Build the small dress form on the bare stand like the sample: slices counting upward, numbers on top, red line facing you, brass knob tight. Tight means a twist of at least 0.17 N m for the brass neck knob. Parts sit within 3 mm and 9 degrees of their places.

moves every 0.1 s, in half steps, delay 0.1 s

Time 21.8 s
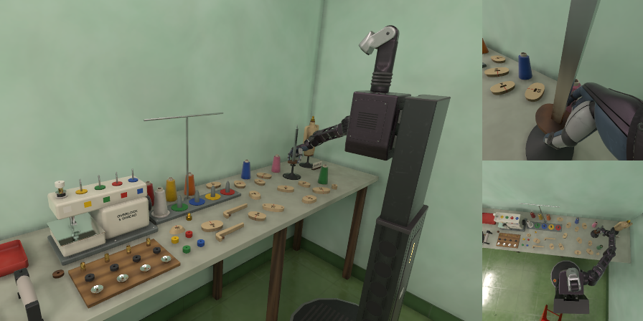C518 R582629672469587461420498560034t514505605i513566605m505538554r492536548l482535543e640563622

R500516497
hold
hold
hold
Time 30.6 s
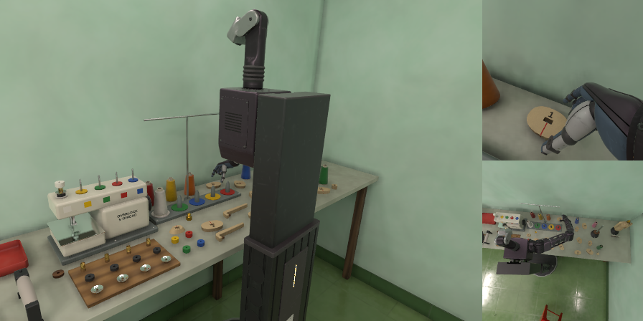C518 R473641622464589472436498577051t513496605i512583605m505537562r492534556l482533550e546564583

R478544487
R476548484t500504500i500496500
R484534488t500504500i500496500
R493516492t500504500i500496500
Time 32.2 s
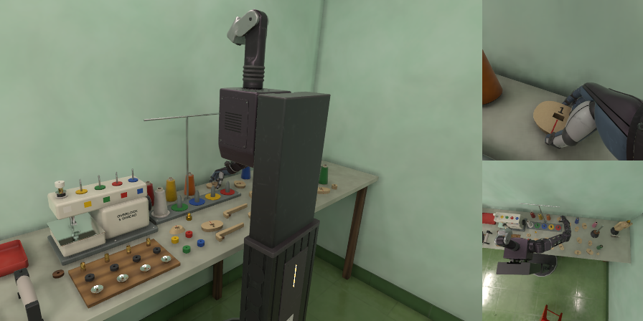C518 R469650620460587470437498578033t512507605i512569605m505537559r492534553l483533547e541574578

R499488496m500500497r500500498l500500498
R502468490502500499500
R507462478m500500498r499500498l500500498
R512472463502502499500m500500498r499500498l500501498
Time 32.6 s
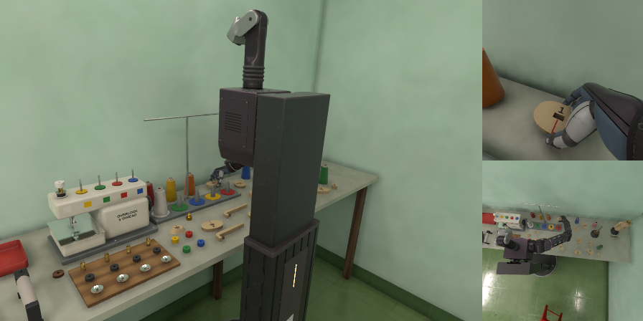C518 R469646619461587471437498578033t512507604i512569605m505537555r492534550l483533545e543572579

R511484455502504499500
R508484461502504499500m500501498r500501498
R506478468502504499500
R506472471500506497500e490440525
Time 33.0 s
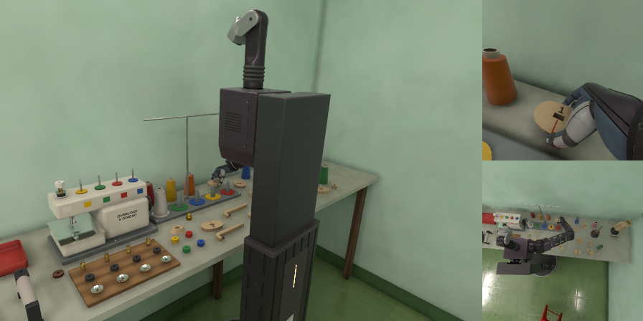C518 R471642611460588473439497579034t512507604i512569605m505537553r491534548l482534543e547561584

R510454475e502430520
R513432472502498496500
R514416477502492496500
R513418481500488497500
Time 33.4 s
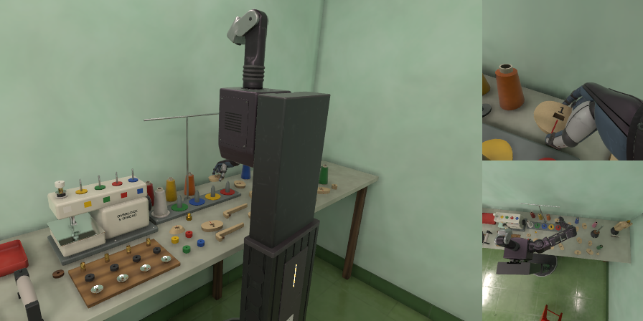C518 R474632607461589474440497580034t512507604i512569605m505538553r492535548l482534543e546546588

R509438489500488497500
R503468495
hold
hold
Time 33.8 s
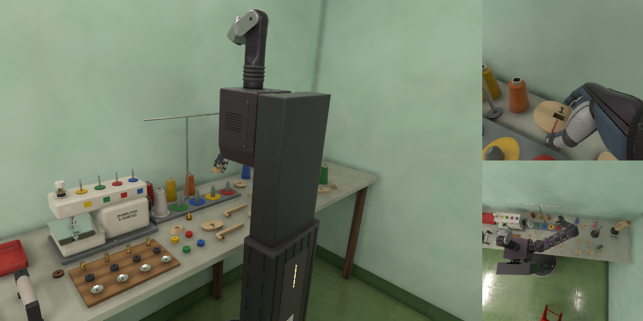C518 R475622605464589472435498576034t512507604i512569605m505538553r492535548l482534543e550534589

hold
hold
B495497500
B487491500
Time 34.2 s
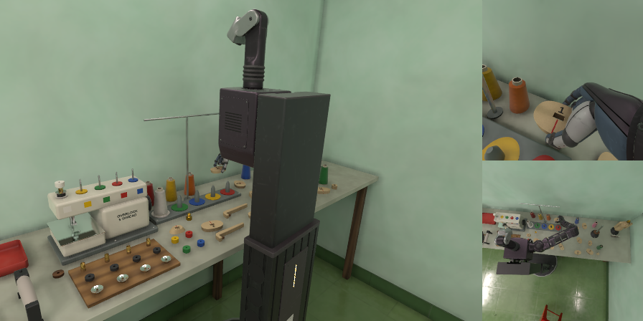C518 R475622605464589472435498576034t512507604i512569605m505538553r492535548l482534543e549534589

B478484500
B470478500
B462473500
B456469501
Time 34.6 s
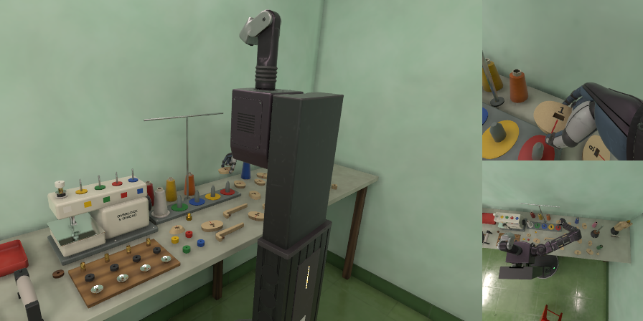C518 R488622604464589472435498576034t512507604i512569605m505538553r492535548l482534543e560534587

B450465501
B446462500
B445461500
B446461500
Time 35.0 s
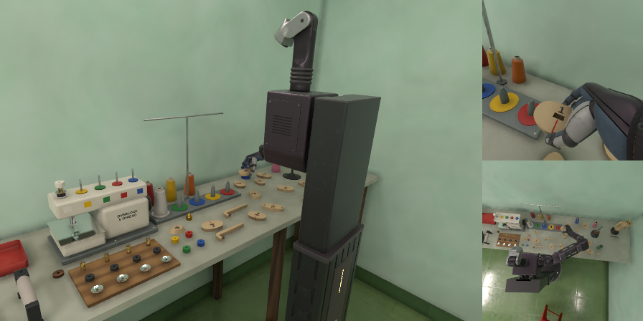C518 R514622600464589472435498576034t512507604i512569605m505538553r492535548l482534543e585534584

B447462501
B449464500
B452466500
B459470500
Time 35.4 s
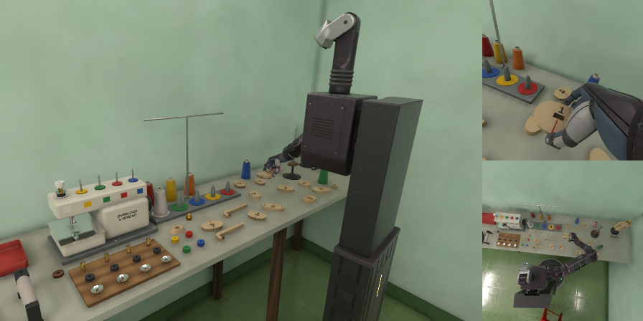C518 R541622597464589472435498576034t512507604i512569605m505538553r492535548l482534543e612534581

B466476501
B474482500
B482487500
B492493500
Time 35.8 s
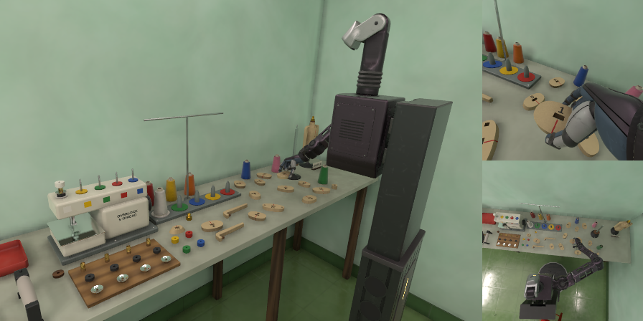C518 R559622594464589472435498576034t512507604i512569605m505538553r492535548l482534543e633534579

B498495500
B502489500
B504479500
B506468500
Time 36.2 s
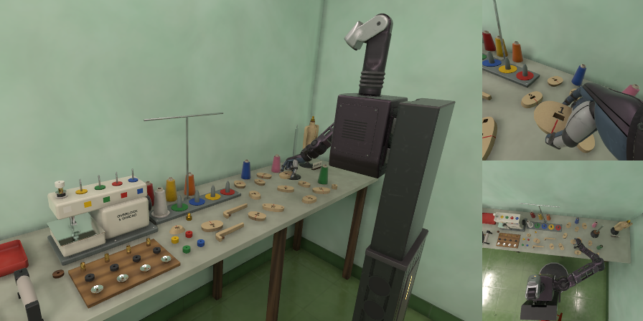C518 R560621596465589472435498576034t512507604i512569605m505538553r492535548l482534543e635534580

B508459500
B509452501
B509448501
B509446500
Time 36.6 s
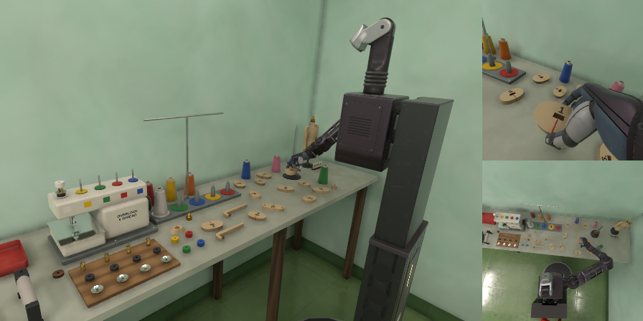C518 R571622613464589472435498576034t512507604i512569605m505538553r492535548l482534543e643535594

B510446500
B510449500
B508454500
B507459500
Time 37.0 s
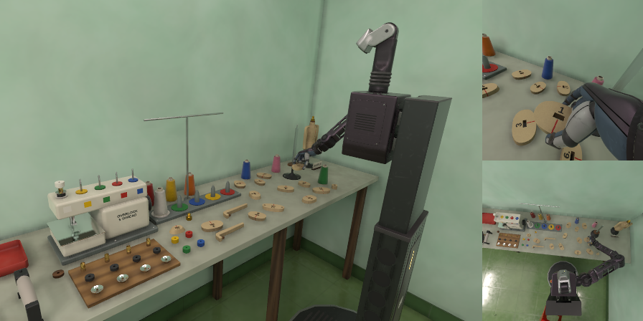C518 R583622632464589472435498576034t512507604i512569605m505538553r492535548l482534543e655534614

Rt500516499i502485498r500501499l500501500 B506468500
B504477500
B502488500
hold
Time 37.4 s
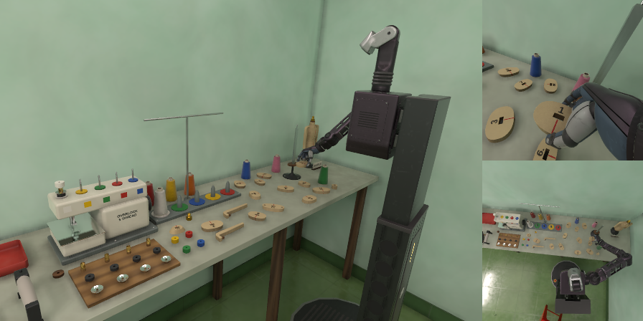C518 R590622643464589472435498576034t512507604i513569605m505538553r492536547l482535543e663534627

hold
hold
hold
hold
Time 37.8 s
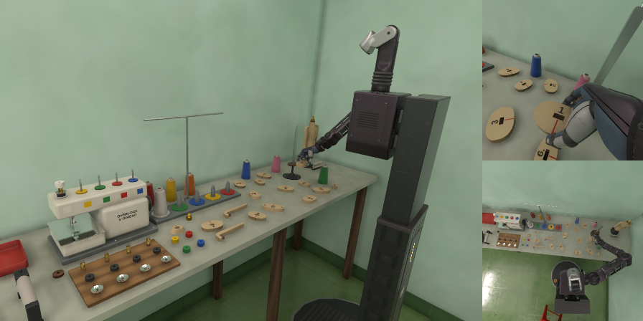C518 R589622643465589472435498576034t512507604i513569605m505538553r492536547l482535543e663534627

hold
hold
hold
R515480511500494500500
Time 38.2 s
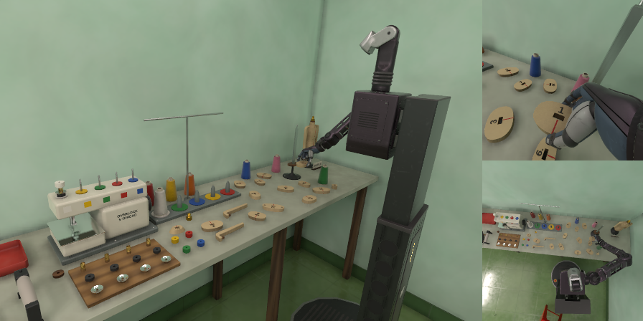C518 R589622643464589472435498576034t512507604i513569605m505538553r492536547l482535543e664534627

R534462526500488500500t502516499r500501500
R555440542498480501500
R568430550498476501500
R570416556500478500500
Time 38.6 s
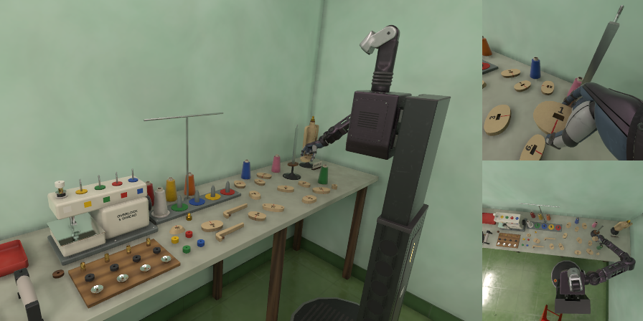C518 R599612651468589467426498568034t512506605i513569605m505538553r492536547l482535543e676533623

R561408551499482498500
R535400543
R511396533497502500500
R479396524497512500500
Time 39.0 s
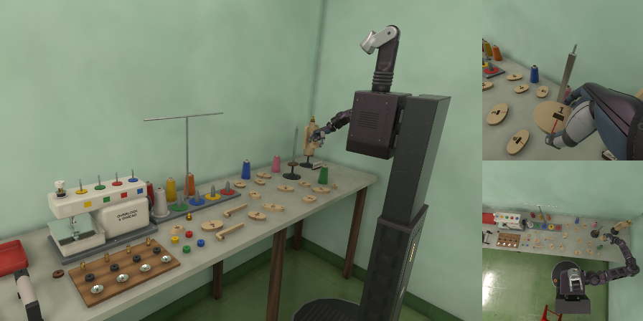C518 R608595659471589465421499562034t512506605i513568605m505538553r492536547l482535543e683532619

R455398521498516501500
R430404524498516501500
R419412529498514501500e450484528
R413424531498512501500
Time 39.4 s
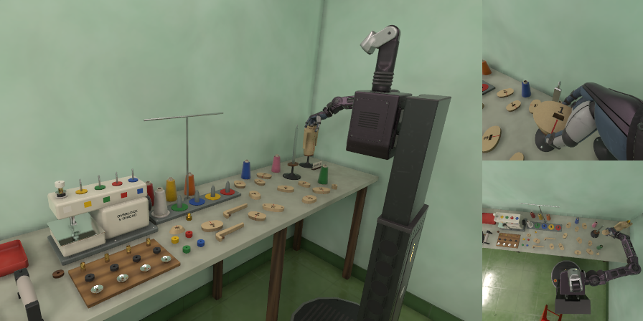C518 R596573666466588467429499570034t512506605i513569605m505538553r492536547l482535543e678527622

R417442530499510498500
R436466521500506500500
R460494512
R483506505501502502500
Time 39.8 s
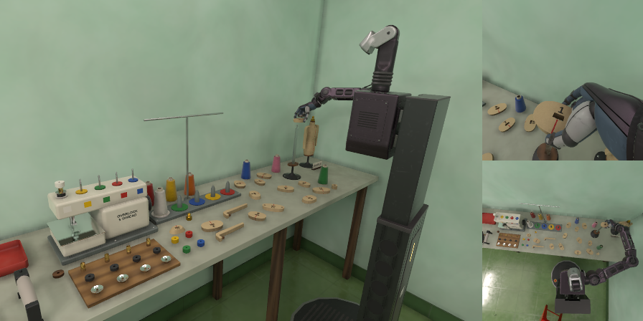C518 R584566670465588467432500573034t512506605i513569605m505538553r492536547l482535543e668524626

hold
hold
hold
hold
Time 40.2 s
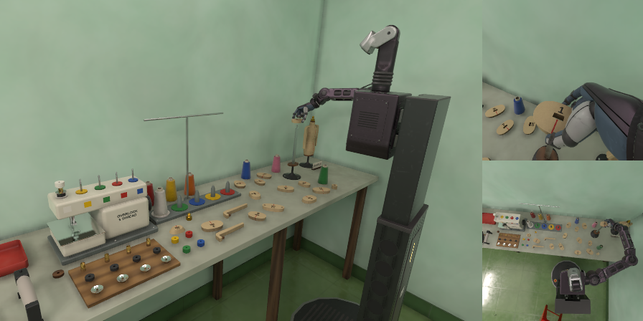C518 R582567671464588468433500574034t512506605i513569605m505538553r492536547l482535543e666524626

Rt503516499
hold
R502500496
hold
Rt500516499
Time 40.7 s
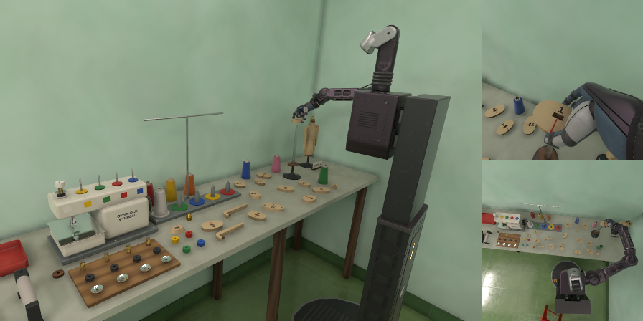C518 R582567671464588468433499574034t514506605i513568605m505538553r492536547l482535543e666524626

hold
hold
R499510498503498500500
R498520501503494500500
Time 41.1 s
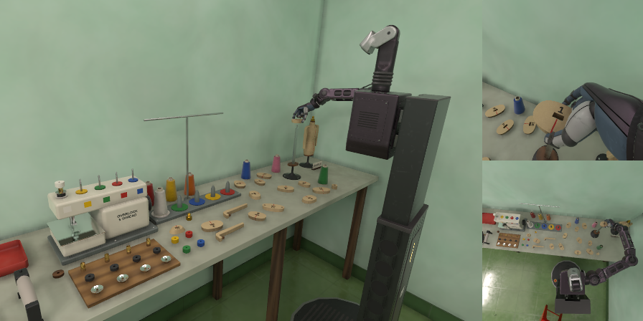C518 R582567671464588468433499574034t514506605i513568605m505538553r492536547l482535543e666524626

R498528501
R500528500
R499528498
R499528496
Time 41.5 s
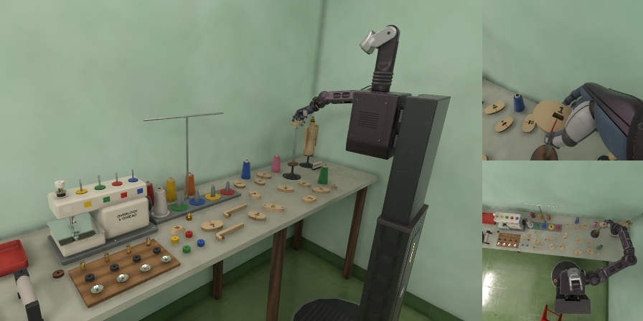C518 R582572672465588468431499572034t514506605i513568605m505538553r492536547l482535543e665526627

R499532496
R500540497
R500562497
R500582497t499516499
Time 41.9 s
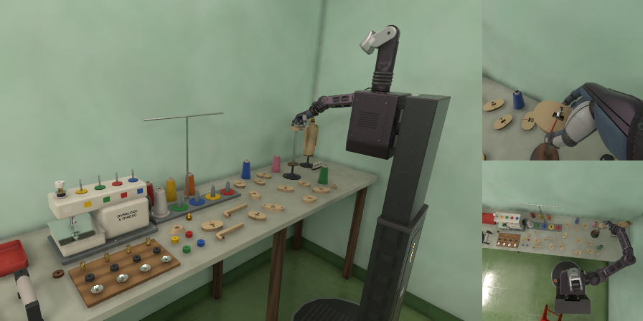C518 R582579672465588468431499572034t514506605i513568605m505538553r492536547l482535543e665529627

R500594497
R499596498e479544503
R500598497e473544503
R502598499
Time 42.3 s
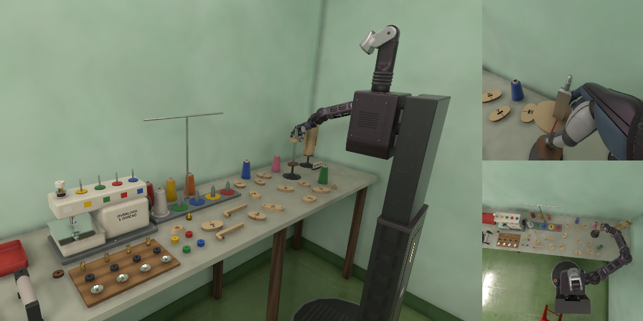C518 R582597672465588468431499572034t513506605i513568605m505538553r492536547l482535543e661537628

R502596499
R500596497
R500584497
R502570499
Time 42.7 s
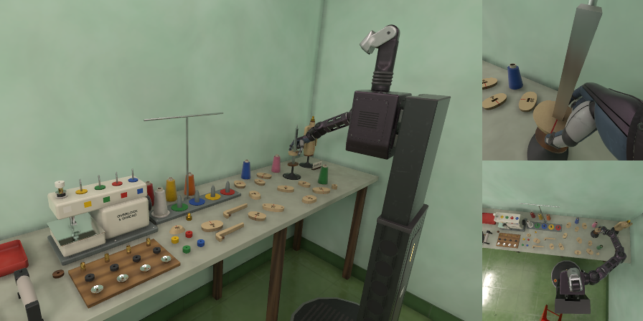C518 R582617672465588468431499572034t513506605i513568605m505538553r492536547l482535543e655549627

R502550499e482552486
R500536497
R502518499
hold
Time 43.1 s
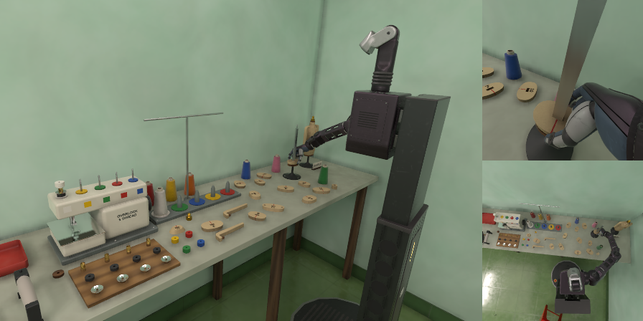C518 R582629672465588468431499572034t513506605i513568605m505538553r492536547l482535543e651559625

R500500497
hold
hold
R500500497502500499500t500508500i500493500
R500500497503500497500t499500500i500500501
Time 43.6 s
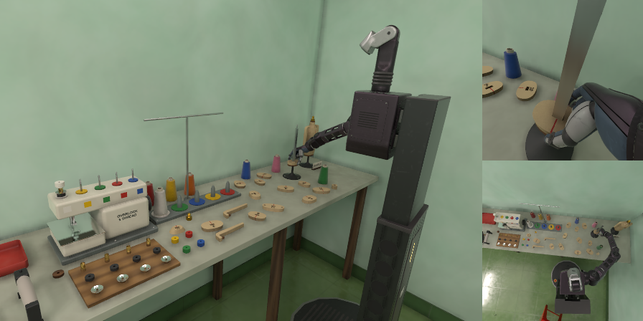C518 R582629672465588468431498572034t513506605i513568605m505538553r492536547l482535543e651560624

Rt500498500i500502500
R500494500502500499500t500495500i500504500
R514478509t500489500i500512500m500499502r500500501l500500501
R528460520498496501500i500513500m500499506r500498505l500500503
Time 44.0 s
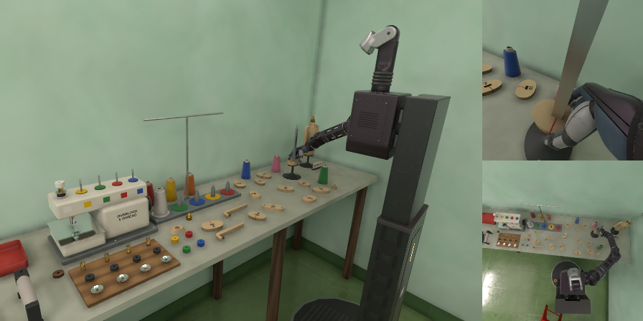C518 R583629673466589469431499572043t513500605i513575606m505537553r492536547l482535543e652558625

R552440523498490504500t500495499i500508499m500498506r500499503l500498504
R568432517498482501500m500500505r500498505l500499502
R570440489500468500500m500500504r500499504l501498503
R560460453500456500500m500501503r500499504
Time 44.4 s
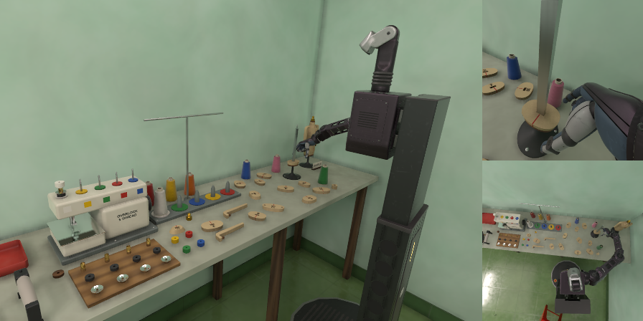C518 R594618676468588466425498566051t513496604i513583605m505536559r492534552l482534546e657555625

R548484415500446500500r500500502l501499502
R540500391500440500500m500500501l500500502
R533508377500436500500e543484491
R529512373500434500500
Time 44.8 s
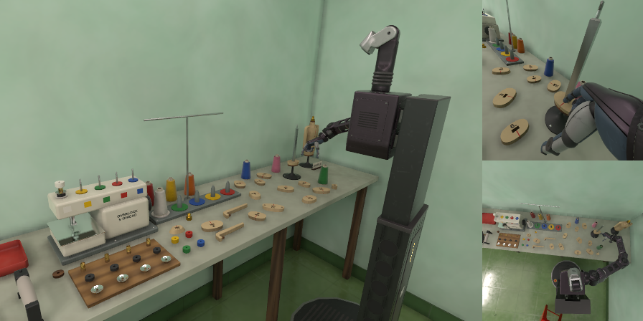C518 R605616656485589457404498529052t513496604i513583605m505536562r492534555l482533550e670550623

R521514370499434498500
R513516369499434498500
R500522370499434498500
R488532372500432500500
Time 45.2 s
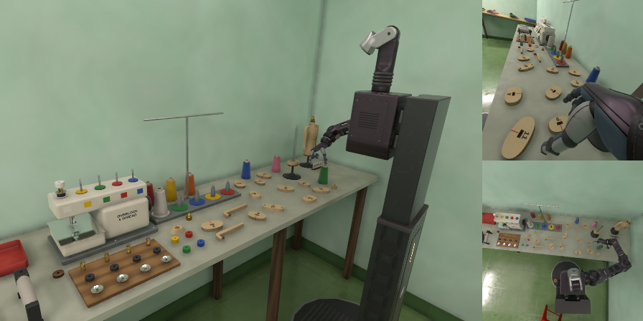C518 R609618634503589455401499490052t513496604i513583605m505536562r492534555l482533550e674548622

R475540378498432501500
R468544387497436500500
R476534404499452498500
R489520424500470500500
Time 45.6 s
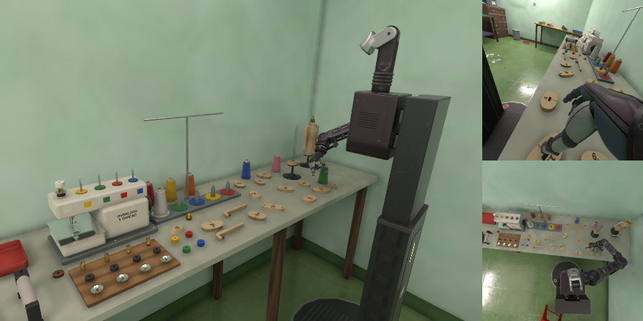C518 R605626611523589460415498447052t513496604i513583605m505536562r492534555l482533550e667554623

R499508456500486500500e490504501
R500502482e496496501
R499498496
hold
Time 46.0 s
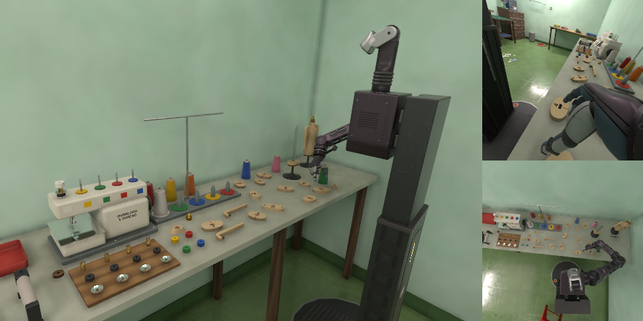C518 R604628604527589462420498439052t513496604i513583605m505536562r492534555l482533550e664556623

hold
hold
B500501501
B500508507
B499520519
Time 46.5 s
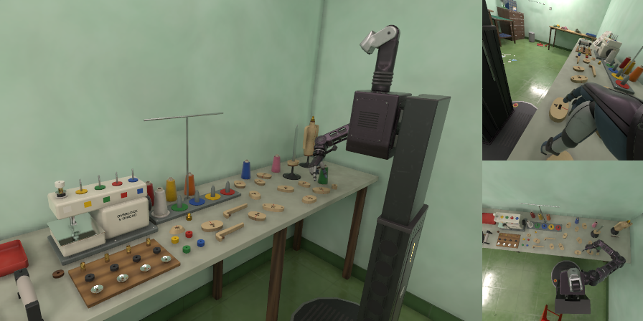C518 R604628604527589462420498439052t513496604i513583605m505536562r492534555l482533550e664556623

B498534532
B497547544
B496555551
B495560556
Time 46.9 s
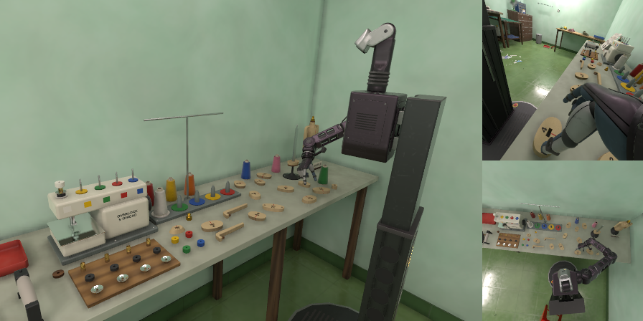C518 R585628588530589465427498432052t513496604i513583605m505536562r492534555l482533550e646556615

B495561557
B495559555
B496553551
B497543541
